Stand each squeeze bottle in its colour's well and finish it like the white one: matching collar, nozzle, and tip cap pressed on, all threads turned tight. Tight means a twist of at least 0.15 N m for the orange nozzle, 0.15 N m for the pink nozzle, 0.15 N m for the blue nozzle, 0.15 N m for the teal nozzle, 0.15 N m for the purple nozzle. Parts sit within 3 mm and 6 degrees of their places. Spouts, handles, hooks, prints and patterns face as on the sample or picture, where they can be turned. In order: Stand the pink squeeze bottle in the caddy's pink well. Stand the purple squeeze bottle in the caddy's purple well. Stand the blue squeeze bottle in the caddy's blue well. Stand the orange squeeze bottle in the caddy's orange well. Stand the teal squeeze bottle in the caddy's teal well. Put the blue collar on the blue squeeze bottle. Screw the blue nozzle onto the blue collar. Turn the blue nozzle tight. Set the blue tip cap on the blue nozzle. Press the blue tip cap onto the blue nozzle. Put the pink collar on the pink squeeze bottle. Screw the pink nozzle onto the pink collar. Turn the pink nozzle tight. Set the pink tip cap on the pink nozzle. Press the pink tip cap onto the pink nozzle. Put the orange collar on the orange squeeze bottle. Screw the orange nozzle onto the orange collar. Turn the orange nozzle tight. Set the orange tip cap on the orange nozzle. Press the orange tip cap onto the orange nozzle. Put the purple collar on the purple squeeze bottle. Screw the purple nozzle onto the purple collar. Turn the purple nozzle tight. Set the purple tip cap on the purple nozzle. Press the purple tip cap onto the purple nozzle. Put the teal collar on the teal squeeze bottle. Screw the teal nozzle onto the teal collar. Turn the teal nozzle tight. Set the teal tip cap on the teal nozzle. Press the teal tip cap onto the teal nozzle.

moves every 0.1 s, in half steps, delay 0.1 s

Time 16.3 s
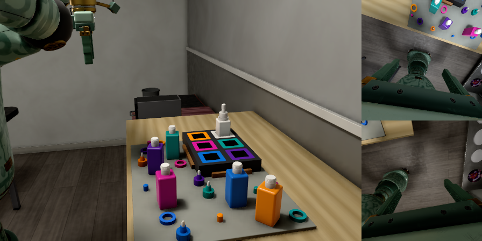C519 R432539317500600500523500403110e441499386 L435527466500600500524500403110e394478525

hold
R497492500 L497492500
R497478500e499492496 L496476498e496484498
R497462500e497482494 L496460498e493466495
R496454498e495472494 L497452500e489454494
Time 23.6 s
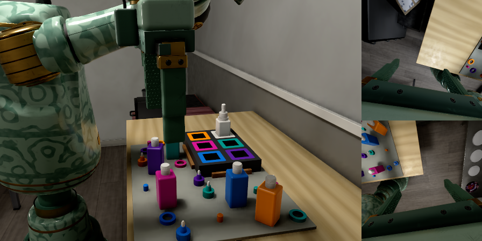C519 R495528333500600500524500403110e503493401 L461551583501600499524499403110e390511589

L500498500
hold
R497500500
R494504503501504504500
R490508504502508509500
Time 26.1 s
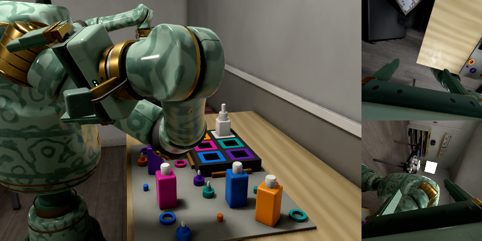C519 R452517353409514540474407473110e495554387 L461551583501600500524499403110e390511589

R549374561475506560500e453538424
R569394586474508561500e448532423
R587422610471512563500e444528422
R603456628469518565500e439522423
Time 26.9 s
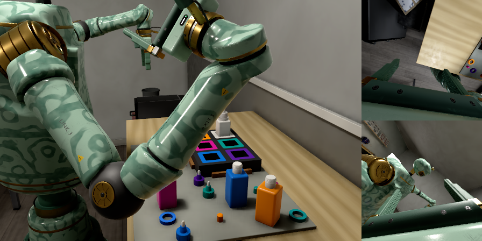C519 R486494398432463563558421517110e474564355 L461551583501600500524499403110e390511589

R585564596449520545500e489434427
R582576574446524545500e488424430
R583592554446528545500e485418433
R583596542454536544500e483420442
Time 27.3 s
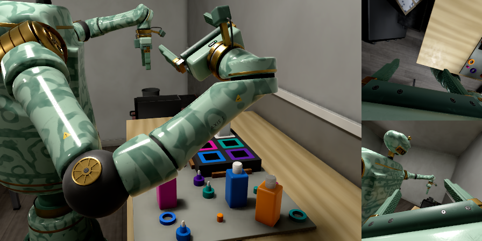C519 R503510417453472584583455532110e471552340 L461551583501600500524499403110e390511589

R576582540467542541500e484430455
R566556543480544534500e488446468
R559540542487544533500e491458478
R558540534489546536500e491464481
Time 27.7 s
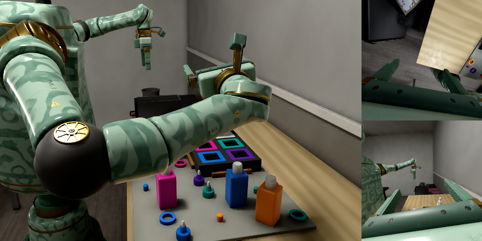C519 R518527427484484597598488514110e468539331 L461551583501600500524499403110e390511589

R558550523489548539500e490466482
R555564510488550540500e490470485
R550574496483550542500e488472487
R545580484482550543500e489474488
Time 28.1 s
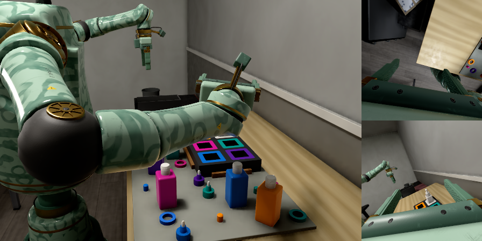C519 R529539431521494598596517480110e466532328 L461551583501600500524499403110e390511589

R541572480483548544500e495476491
R535554485489544545500e503482497
R530536495493540544500e512488505
R518524505493536544500e519490510
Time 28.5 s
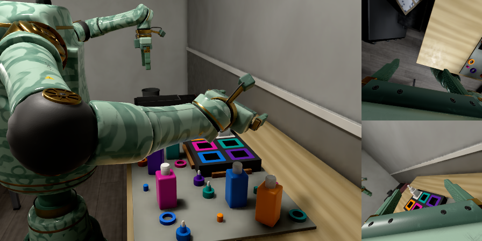C519 R538553428551517585574542448110e465528326 L461551583501600500524499403110e390511589

R504522510492530545500
R490524509487524546500
R475530509483518544500
R463534506479514543500
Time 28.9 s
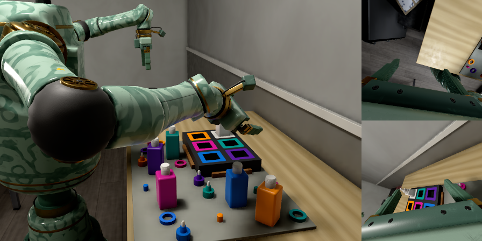C519 R538559430557542571544557431110e470525329 L461551583501600500524499403110e390510589

R452534500476510540500e523480514
R442532495474506537500e522474513
R437530489471502537500e520476514
R433526485470498535500e519478515
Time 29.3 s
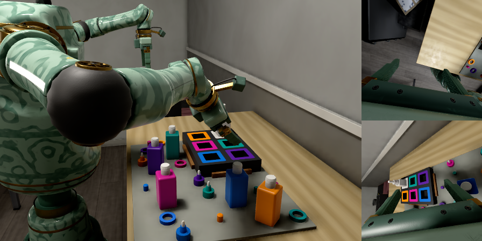C519 R527566430545569557523553418110e475521331 L461551583501600500524499403110e390511589

R432520481468496531500e518480514
R434518474469496528500e514480509
R437514471469494525500e512478508
R439508468469492522500e513478512
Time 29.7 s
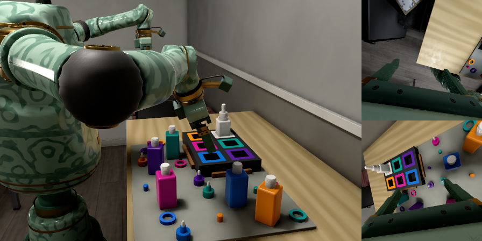C519 R512570425526588540515537408110e478517333 L461551583501600500524499403110e390511589

R444504467469490519500e513476512
R449500467472490517500e509478508
R455498468475492514500e508480509
R459498469477492513500
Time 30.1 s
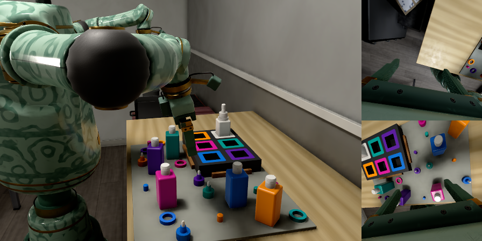C519 R500571418512597521518519403110e480512335 L461551583501600499524499403110e390510589

R465496470479492513500
R472494474482492510500
R477494477485492508500
R480494480487494506500
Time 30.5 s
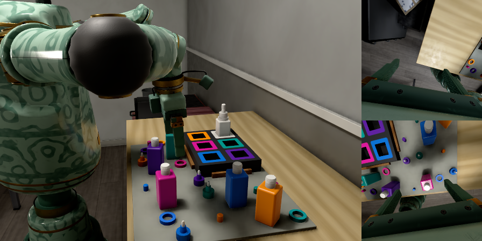C519 R493570412503600507523506403110e481509336 L461551583501600500524499403110e390510589

R484494485490496504500
R489496491493496504500
R495498494
hold
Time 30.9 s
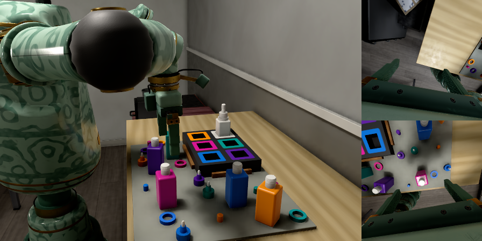C519 R490569409500600501527501404110e481507337 L461551583501600500524499403110e390510589

hold
hold
R494524500499500501460
R489548499499500501460
R489550499500500503460
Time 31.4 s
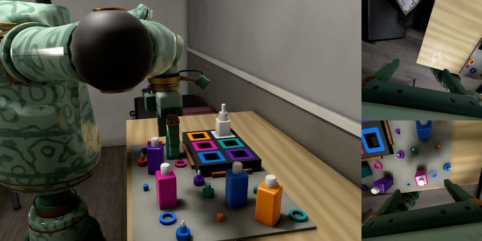C519 R490571409499600500527500404102e481508337 L461551583501600500524499403110e390510589

R492538500501500501488
R494520500
R497506500500500500500
hold
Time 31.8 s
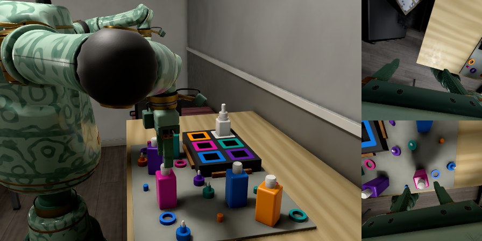C519 R488579409498600500527501404060e482512337 L461551583501600500524499403110e390510589

hold
hold
hold
R500522500
R500546500
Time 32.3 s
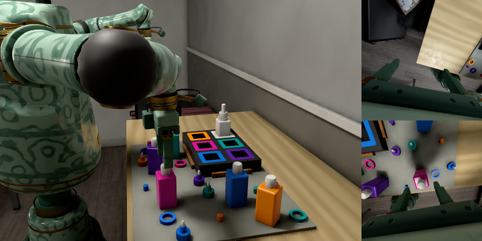C519 R488580409498600500527501404060e482512337 L461551583501600500524499403110e390510589

R500554500
R500550500
R499536499
R499520499
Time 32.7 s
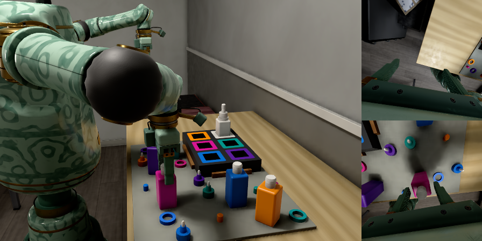C519 R488591409498600500527500404060e483518338 L461551583501600500524499403110e390510589

R500508500
hold
hold
R500498500500500500468
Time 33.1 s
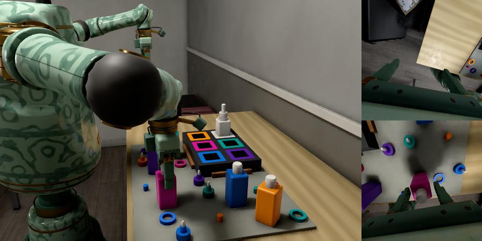C519 R488593409498600500527501404060e483519338 L461551583501600500524499403110e390510589

hold
hold
hold
R499496501
R504478510500502500500
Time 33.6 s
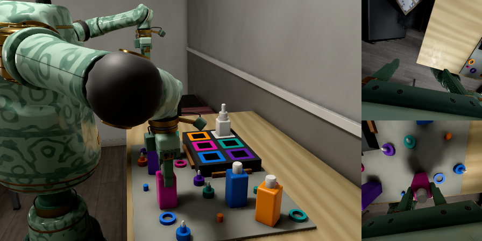C519 R488593409498600500527501404042e483519338 L461551583501600500524499403110e390510589

R510458526
R524454557501502499500e545466551
R534458583500504500500e562466573
R540460596
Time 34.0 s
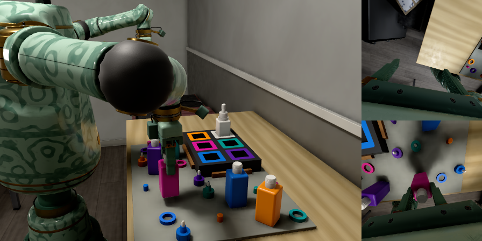C519 R490587413498600500526501403042e489515344 L461551582501600500524499403110e390511589

R541464600500502500500
R541476600501504499500
R541488600
R542492602503504500500
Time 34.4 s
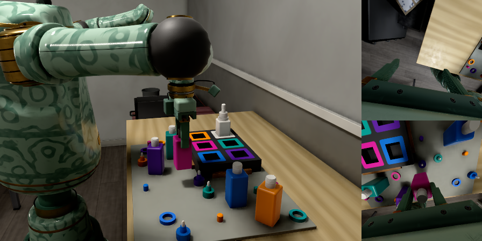C519 R499580436497600499523500403042e501509365 L461551583501600500524499403110e391511589

R542494602
R544496600501504499500
R543496599
R537496590501504499500
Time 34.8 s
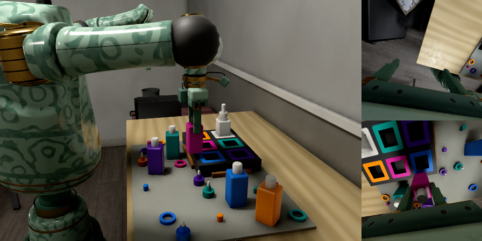C519 R509579458497600499520500402042e506509387 L461551583501600500524499403110e390511589

R533498576
R523506549501502499500
R511514525501502499500
R505512506
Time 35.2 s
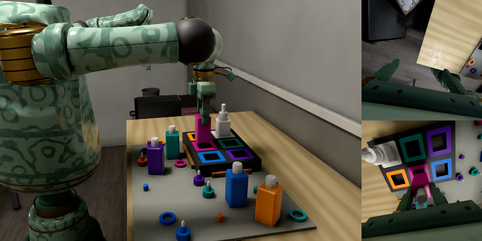C519 R515579474497600500518500402042e506510404 L461551583501600500524499403110e390511589

hold
R501500499
hold
hold
